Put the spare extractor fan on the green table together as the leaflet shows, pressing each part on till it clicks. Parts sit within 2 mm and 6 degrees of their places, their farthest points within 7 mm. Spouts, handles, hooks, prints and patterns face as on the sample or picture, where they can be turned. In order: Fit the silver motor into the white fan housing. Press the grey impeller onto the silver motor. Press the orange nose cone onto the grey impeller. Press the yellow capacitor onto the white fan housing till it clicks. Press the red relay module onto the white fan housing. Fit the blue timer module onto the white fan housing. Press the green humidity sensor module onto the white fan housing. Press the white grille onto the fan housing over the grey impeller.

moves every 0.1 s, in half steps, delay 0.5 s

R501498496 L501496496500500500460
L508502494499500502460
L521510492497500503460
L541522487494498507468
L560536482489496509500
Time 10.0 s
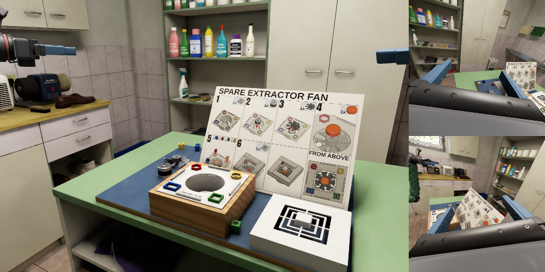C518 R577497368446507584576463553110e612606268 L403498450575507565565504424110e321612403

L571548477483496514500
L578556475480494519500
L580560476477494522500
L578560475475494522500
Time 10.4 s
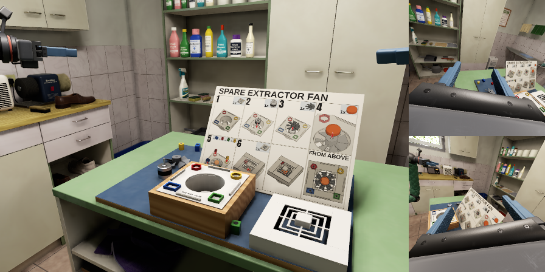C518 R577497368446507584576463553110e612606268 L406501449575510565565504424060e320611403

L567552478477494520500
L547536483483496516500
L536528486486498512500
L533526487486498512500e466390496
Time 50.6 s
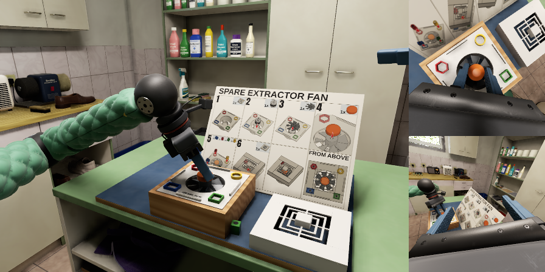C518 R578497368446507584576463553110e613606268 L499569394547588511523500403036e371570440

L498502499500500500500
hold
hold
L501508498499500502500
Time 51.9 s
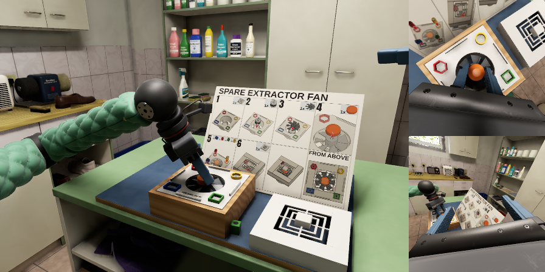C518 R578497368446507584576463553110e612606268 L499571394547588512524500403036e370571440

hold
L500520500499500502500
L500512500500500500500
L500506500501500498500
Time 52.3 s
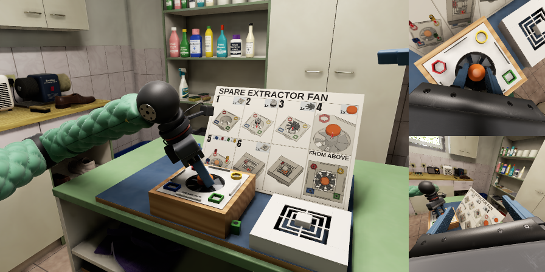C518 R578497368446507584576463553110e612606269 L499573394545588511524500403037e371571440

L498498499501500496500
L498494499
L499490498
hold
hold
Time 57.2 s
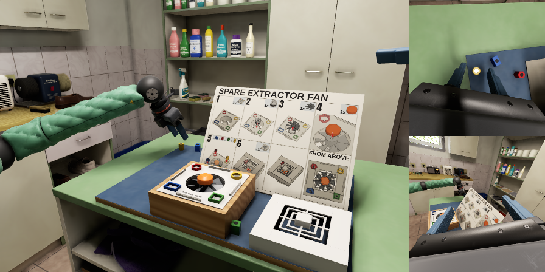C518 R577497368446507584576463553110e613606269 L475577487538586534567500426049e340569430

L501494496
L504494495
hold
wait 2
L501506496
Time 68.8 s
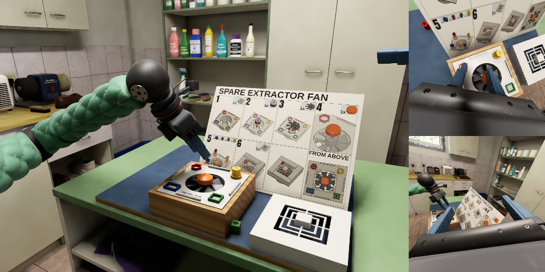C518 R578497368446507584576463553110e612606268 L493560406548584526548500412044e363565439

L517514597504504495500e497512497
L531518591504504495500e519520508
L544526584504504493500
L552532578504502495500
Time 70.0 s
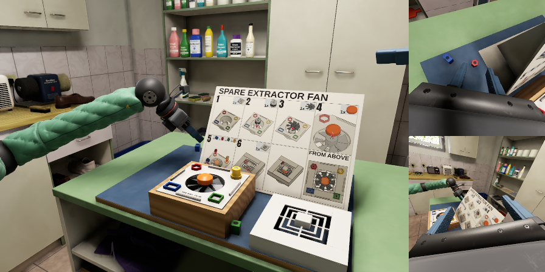C518 R577497369446507584576463553110e613606269 L494571461561575526540500408044e343573431

hold
hold
hold
hold
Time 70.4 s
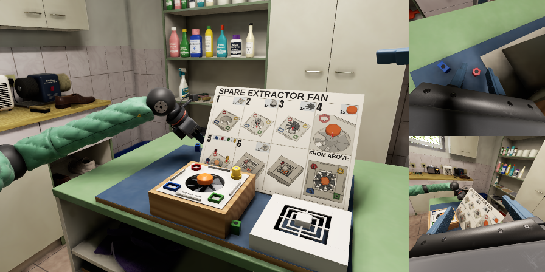C518 R578497368446507584576463553110e613605269 L499577465562574526539500408044e347577432

hold
L501496496
hold
hold
hold
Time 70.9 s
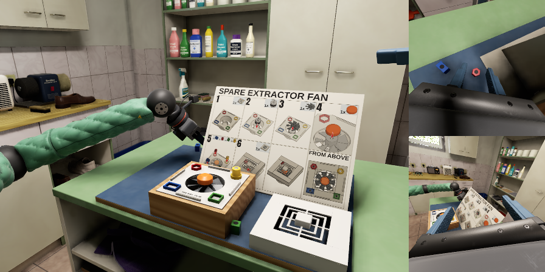C518 R578497368446507584576463553110e613606268 L499578465562574526539500408044e347577432

L501504496503500497500
L504514495504498493500
L503520497505498491500
L501518496505498491500
L501514496502500492500
L501512498501500496500
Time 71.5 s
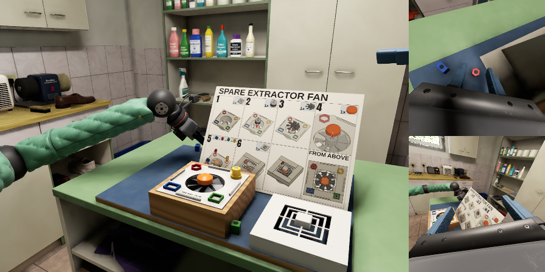C518 R578497368446507584576463553110e613606269 L500578464562574526539500408044e347577432

L500506500
hold
hold
hold
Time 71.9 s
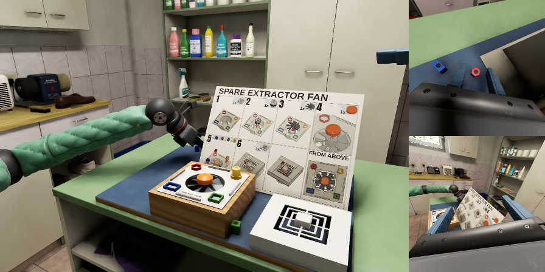C518 R577497368446507584576463553110e613606269 L500582464566569529540500408044e344580430

L499496498500500500460
L499496498500500500460
L499498498500500500465
hold
L501498498
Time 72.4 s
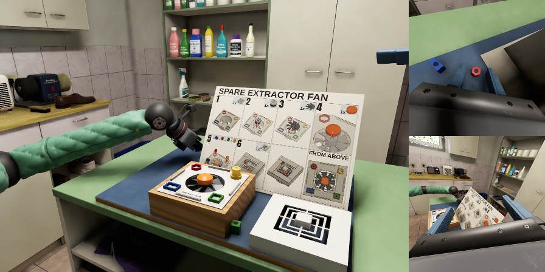C518 R578497368446507584576463553110e613606268 L500584464567568530540500408044e343581429

hold
hold
hold
L497484497
L491468495
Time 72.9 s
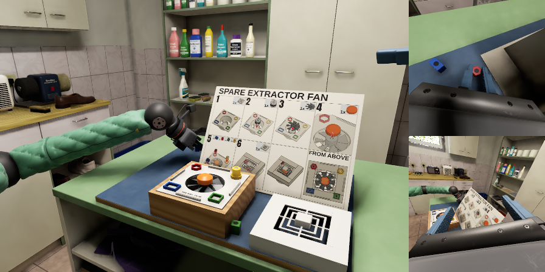C518 R577497368446507584576463553110e613606269 L500584464568568530540500408018e343581429

L473454486500498500500
L454448472500496500500e467470492
L443448454500496500500
L441452441500496500500
L450458429500494500500
L461464420500494500500
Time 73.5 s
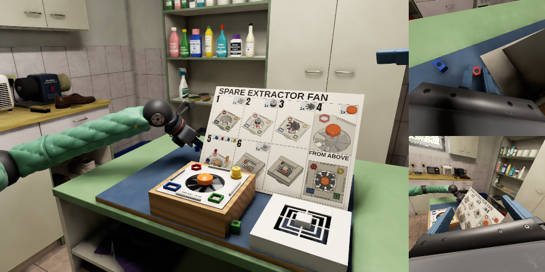C518 R578497368446507584576463553110e613606269 L499580464567568530540500409018e343580429

L472468410500494500500
L486472406500494500500
L503478405499492502500
L516484405499494502500e552506528
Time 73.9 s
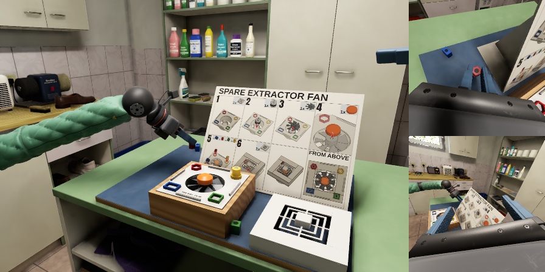C518 R577497368446507584576463553110e613606268 L488571455567567532543500410018e332573426

L530492413500496500500e567512533
L537496423500496500500e579522536
L539502445500496500500e578522532
L537508461
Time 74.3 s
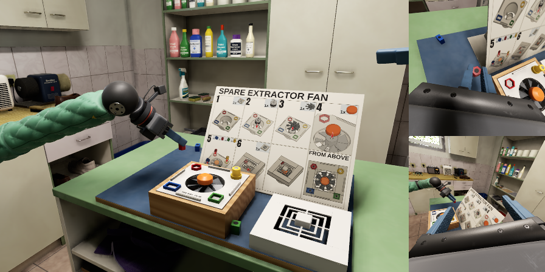C518 R577497368446507584576463553110e612606268 L481564434565567536549500413018e327569424

L523512478
L509510490
L501506496
hold
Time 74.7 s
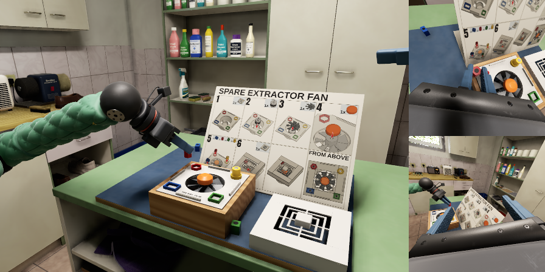C518 R578497368446507584576463553110e612606269 L488563416563567539552500415018e340571430

hold
L498498499
hold
hold
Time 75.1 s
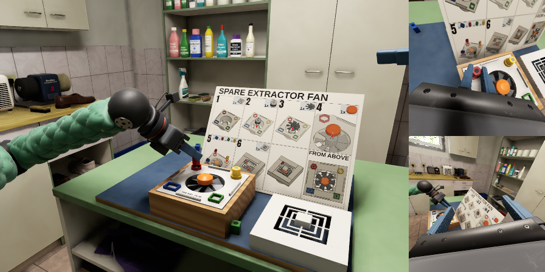C518 R578497368446507584576463553110e612606269 L493565413563567539553500415018e349574433

hold
L498500499500498500500
L498504499
L498508499
L499510498
L501508498499500502500
L501506498
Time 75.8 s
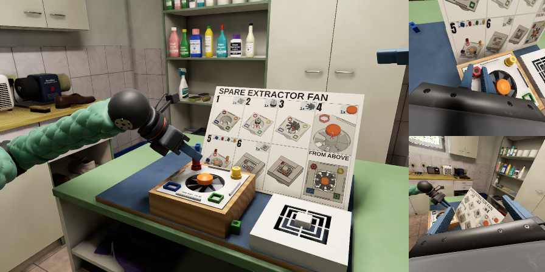C518 R578497368446507584576463553110e612606268 L492566413563567539552500415018e349574433

L500506500
L500504500
hold
hold
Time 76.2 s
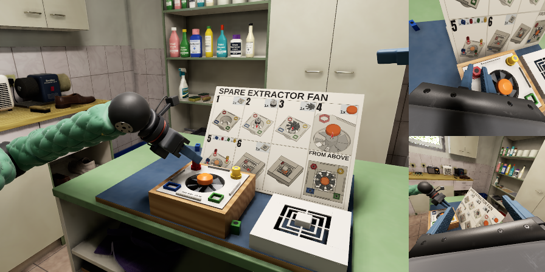C518 R578497368446507584576463553110e612606268 L492568413563567539553500415018e348575433

L501504498
L501508498
L501512498
L500518500497500503500
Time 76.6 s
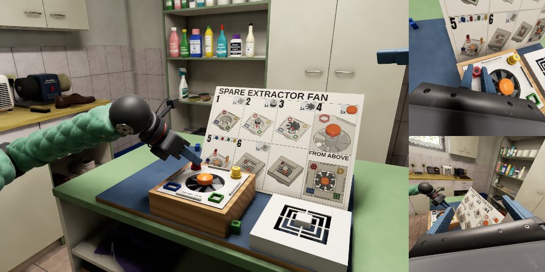C518 R578497368446507584576463553110e612606268 L492569413562568539553500415018e348576432

L500522500
L502524499
L502526499
hold
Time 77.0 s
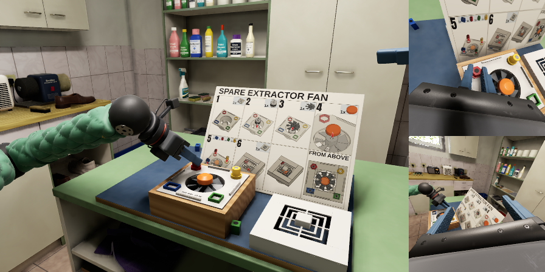C518 R578497368446507584576463553110e612606268 L492569413563567540553500415018e348576432

hold
L501524498496500507500
hold
hold
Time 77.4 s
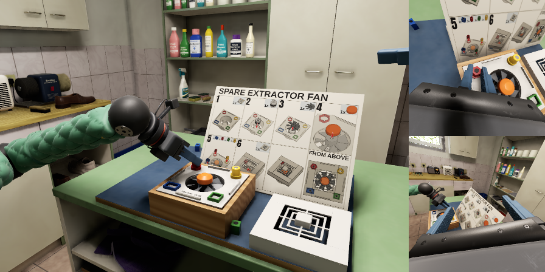C518 R578497368446507584576463553110e612606268 L492569413563567540553500415018e347576432

L501518498
L501512496497502503500
L499504496
L499498496499500502500
L499494496
L499492498
L499492498
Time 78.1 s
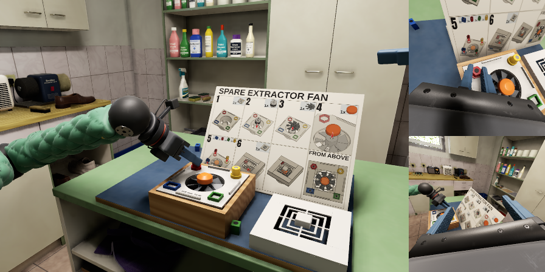C518 R578497368446507584576463553110e612606269 L492569413563567540554500416018e348576432

L499492498
hold
hold
hold
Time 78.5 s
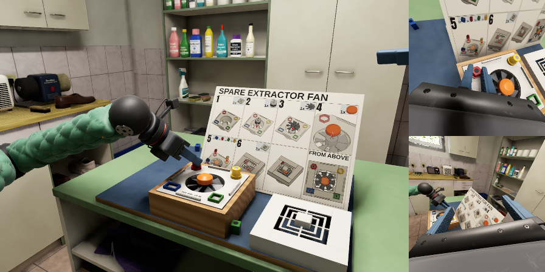C518 R578497368446507584576463553110e612606269 L492569413562567539553500415018e348576432

L498500499
L498504499
L499504498
hold
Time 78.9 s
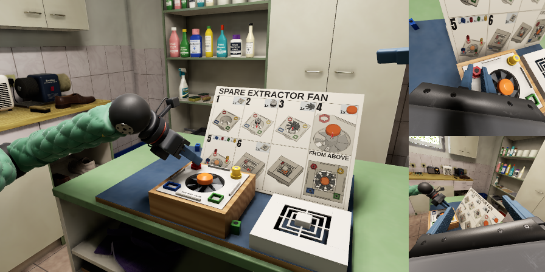C518 R578497368446507584576463553110e613605269 L492568413562568539553500415018e349576433

hold
L499502498499500502526
hold
hold
hold
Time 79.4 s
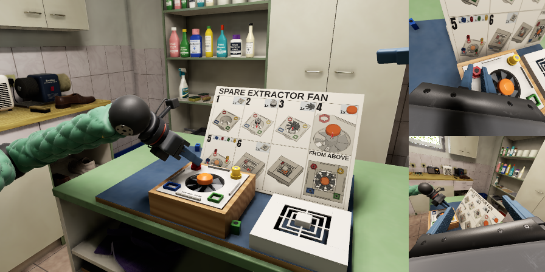C518 R578497368446507584576463553110e612605268 L492569413563567540553500415018e348576432

hold
hold
hold
hold
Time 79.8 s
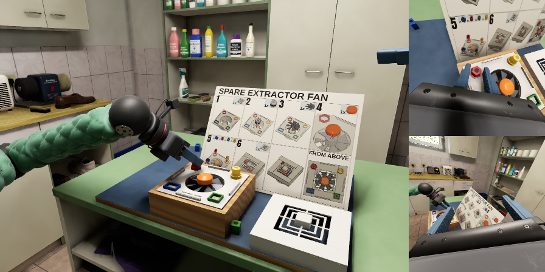C518 R578497368446507584576463553110e612606268 L492569413562567540553500415040e348576432

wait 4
L499484498
L497470503
L487466521498494501500
L476470545495488503500e478480498
L470478572493480502500e477480493
L472488594493472504500e487490496
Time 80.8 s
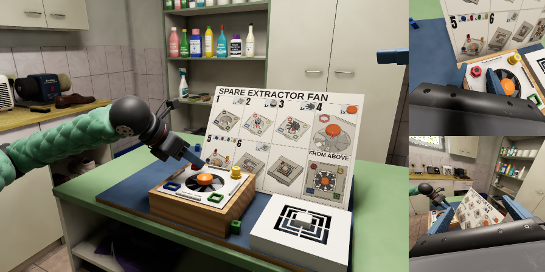C518 R578497368446507584576463553110e612606268 L492569413562568540553500415044e348576432

L479496600491466508500
L485500594489466507500
L490504591489466507500
L493506588491466508500
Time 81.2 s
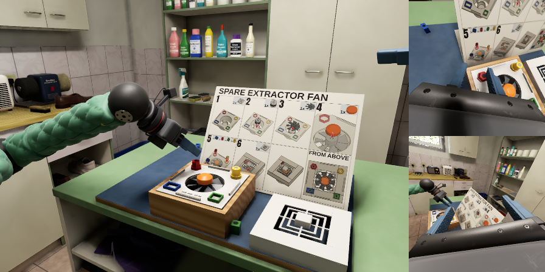C518 R578497368446507584576463553110e612606268 L490564418560569541557499418044e346572432

L498508585492464506500
L501510582492464506500
L504514585491466508500
L509518588489466507500
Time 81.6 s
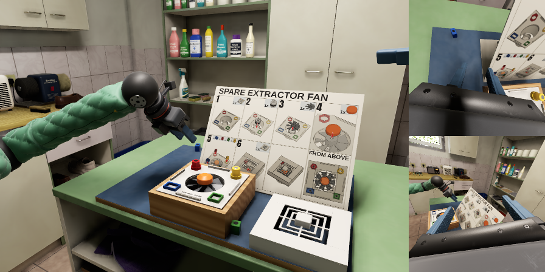C518 R578497368446507584576463553110e612606268 L484563442544575548577496436044e345570432

L515526582492468506500e562504516
L521530577494472507500
L520530558494480505500
L518532539497486503500
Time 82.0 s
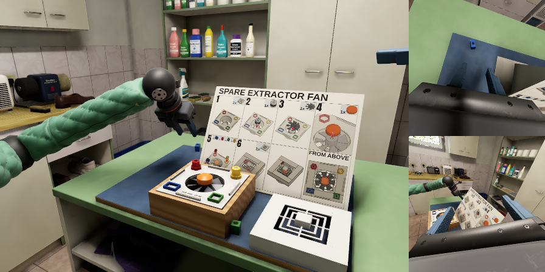C518 R578497368446507584576463553110e612605268 L484565459529580552590496456044e352571435

L511526518500492500500
L507520504500496500500
L502510499
hold
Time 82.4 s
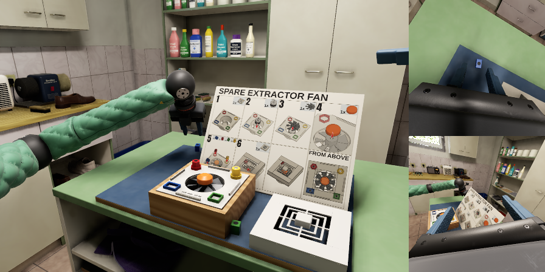C518 R578497368446507584576463553110e613605268 L487572480511586550598499480044e364571438

hold
hold
hold
L501506498
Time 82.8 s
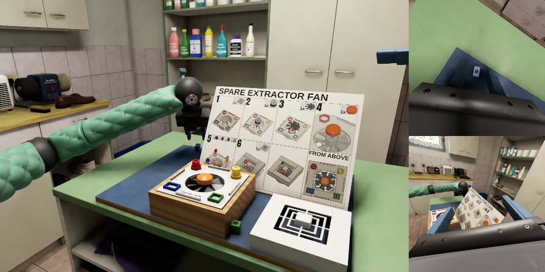C518 R578497368446507584576463553110e613605268 L490578484507587549599500486044e369574439

L501516498
L499520498
L499518498
L501516498
L501512498
hold
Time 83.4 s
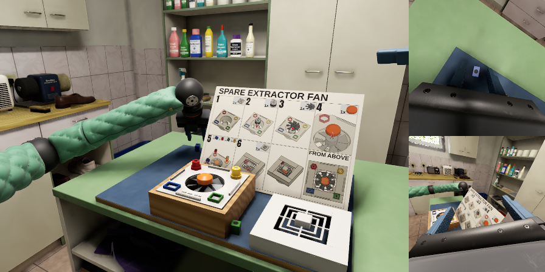C518 R578497368446507584576463553110e613605268 L490579484507587550599500486044e369574439

L499498498
hold
hold
L499496498500500500460
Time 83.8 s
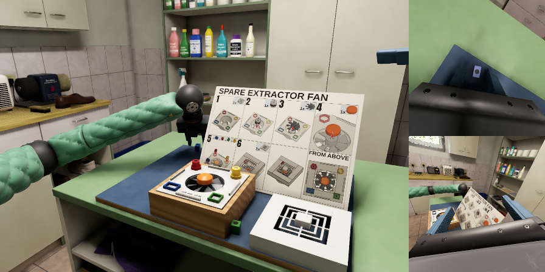C518 R578497368446507584576463553110e613605268 L490584484507587549599500486044e368576438

L499496498500500500460
L501496498500500500460
L500496500500500500471
hold
L499496498
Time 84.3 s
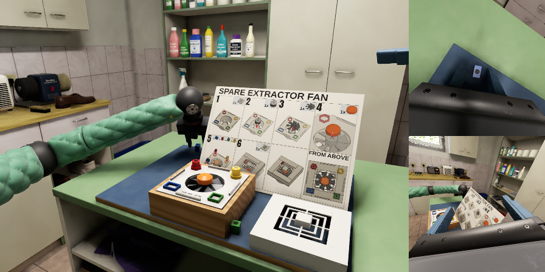C518 R578497368446507584576463553110e613605268 L490585484507587549599500486044e368577438

hold
hold
hold
L497480497500502500500
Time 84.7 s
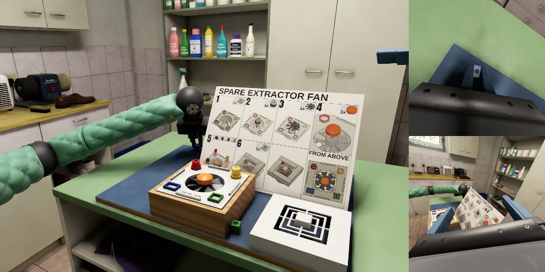C518 R578497368446507584576463553110e613605268 L490585484507587549599500486015e368577438

L494462492500506500500
L485448473500516500500
L478444454500526500500
L476448441501534498500
L478458435500538500500
L480470434500536500500
